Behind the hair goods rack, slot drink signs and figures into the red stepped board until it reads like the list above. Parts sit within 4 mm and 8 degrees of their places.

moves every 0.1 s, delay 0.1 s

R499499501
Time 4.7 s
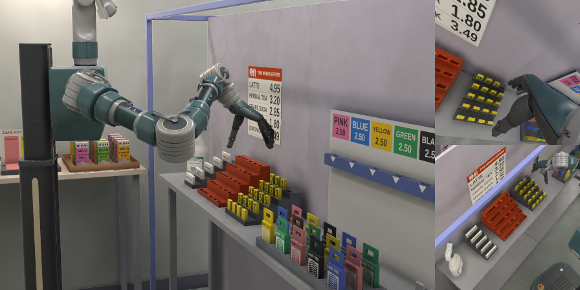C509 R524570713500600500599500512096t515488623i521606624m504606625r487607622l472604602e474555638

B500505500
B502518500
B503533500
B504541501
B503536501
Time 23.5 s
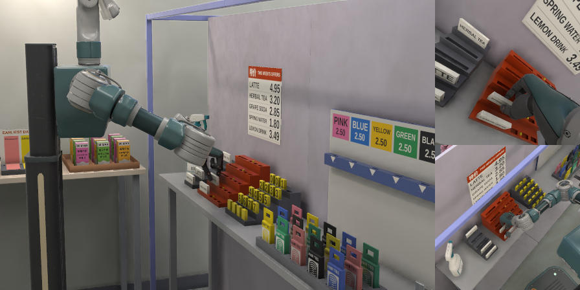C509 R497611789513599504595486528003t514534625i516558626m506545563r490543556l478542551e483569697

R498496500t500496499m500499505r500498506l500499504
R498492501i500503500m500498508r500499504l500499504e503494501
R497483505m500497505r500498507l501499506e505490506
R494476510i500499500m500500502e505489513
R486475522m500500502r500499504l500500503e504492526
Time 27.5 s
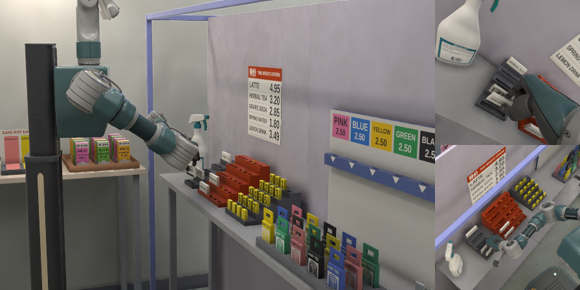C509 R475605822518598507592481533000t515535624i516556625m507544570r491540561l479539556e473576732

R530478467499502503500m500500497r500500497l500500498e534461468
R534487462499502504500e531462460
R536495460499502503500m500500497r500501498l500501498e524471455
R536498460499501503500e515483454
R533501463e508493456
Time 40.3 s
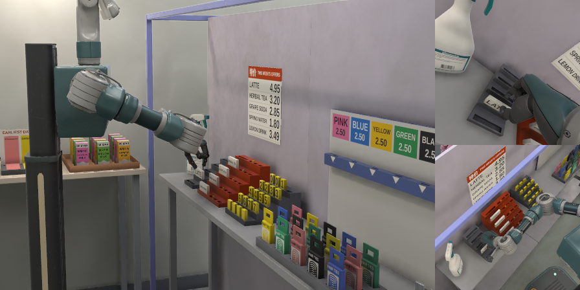C509 R483608827519598507592480533008t515530624i516564625m506544574r491540566l478539559e476569735

R499507500t499503500i500496500
Rt499503500i500496500
Ri501496500
Rt500503500i500495500
R499498500t501501499i501497499
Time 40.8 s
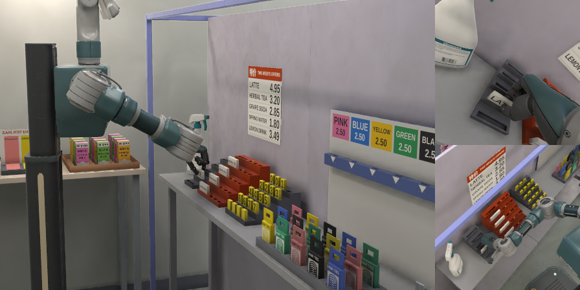C509 R483613826519598507592480533001t515535624i516558626m506544574r491540566l478539559e473573734

R499490500t501506498i501493497m500500498r499501498l501500499
R500480499t501509497i501492496m500500497r500500497l501500497
R503465497i501493497e512480500
R508454493500501501500m500500497r500500497e516473498
R517451485500501502500m500500497r500500497l501500498e521466489
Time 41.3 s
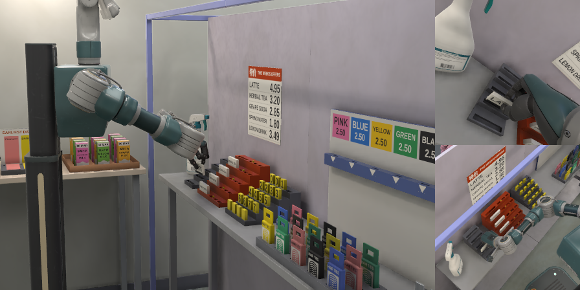C509 R484603826519598507592479533000t515535624i516556625m507544571r491540563l479539557e477566734

R526456477499501503500i501493498m500500497l501501498e526457479
R535465470499501503500m500500497r500500497l500501498e528451468
R540474466499502503500m500500497l500500498e523457463
R543483464499502503500e516472460
R545488464499501503500m500500497r500501498l500501498e511484458
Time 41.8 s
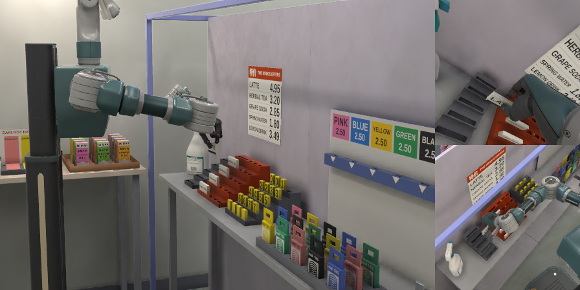C509 R500585812515599505594485531000t515536624i516556625m507544567r491540559l479540554e489546718

R545494467
R542498472499500501500
R530505481m500501498r499501499l500501499
R517509490
R507507497
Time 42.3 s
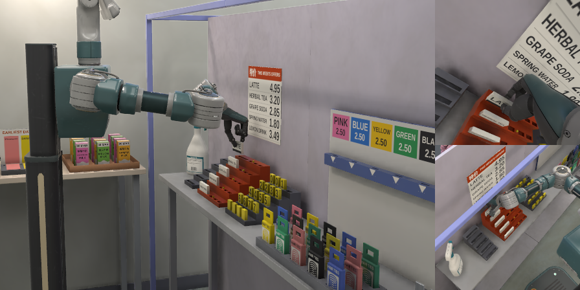C509 R520584798511599504594488531000t515536624i516556625m507545564r490541557l478541552e491545705

Rr500501499l500500499
hold
hold
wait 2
R498500502
hold
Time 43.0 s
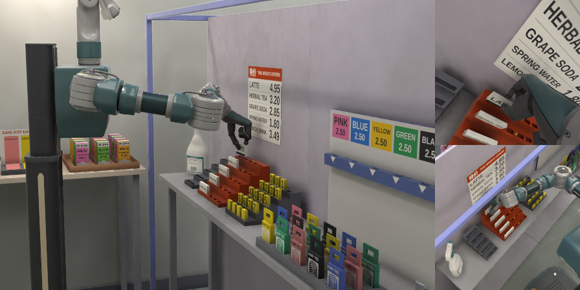C509 R521585798512599504594488531000t515536624i516556625m507545563r490542556l478542551e491546704

hold
hold
R501503500501501500500
R502506499
R503507499
R503507500500501500500
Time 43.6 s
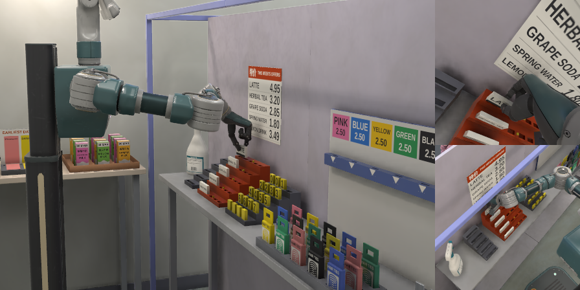C509 R522587798512599504595487530000t515536624i516556625m507545563r490542556l478542551e491547704

R501508501
R498508501
hold
hold
hold
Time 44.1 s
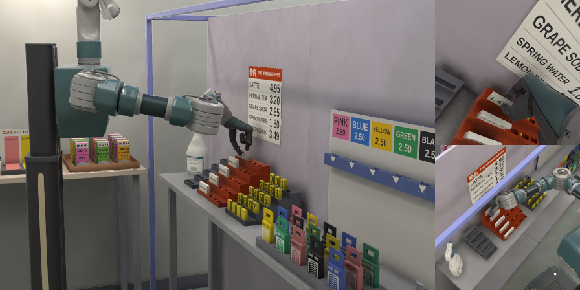C509 R522590798512599504595488529000t515536624i516556625m507545563r490542556l478542551e490549704

Rt501504499i501497499
Rt500501500i500499500
Rt500499500i500501500
R498499501500500499500t500498500i500502500
R498499501501500498500t500498500i500502500
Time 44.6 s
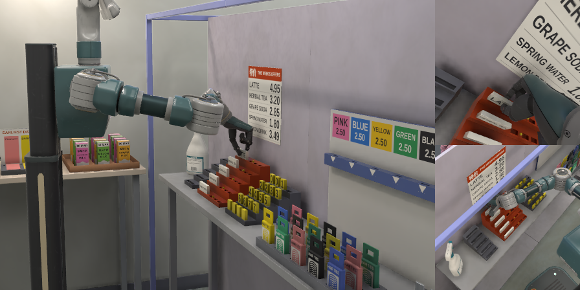C509 R522590798512599504595487529002t514534624i516558625m507545563r490542556l478542551e490549704

R498499500501500498500t500497500i499503500
R499500500501500497500t500497500i499505500m500500502r500499501l500499501
R498499500501500497500m500501504r500497503
R498496501t501498500m500500505r500499506l501498505
R498491499i500502500m500498507r500499505l501499504
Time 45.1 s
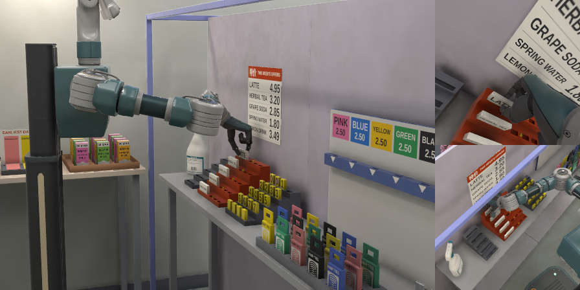C509 R522589798516598506594483529009t514531624i515563625m507546566r490540559l478540552e490549703

R499481495e503486495
R500473487r500500502l501499503e503483487
R501473471m499500502r500500502e501487472
R503481456m499500502r500500502l500499503e498492456
R507493446500499500500r500500502l500500502e494496447
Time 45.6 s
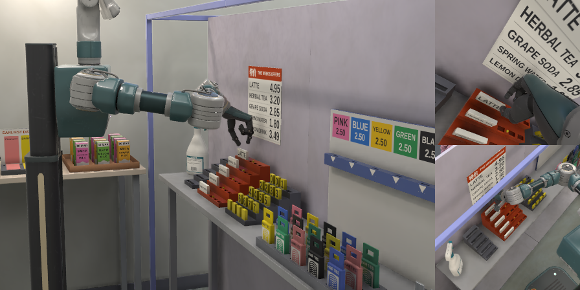C509 R522579790516598506594483529009t515530624i516564625m506543572r490540563l479539557e491544698

R510501444500499499500m500500502r500500502
R512507444499499499500r500500502
R513509446499499499500l500500501
R514510446500498499500e477501448
R514511446e474498449
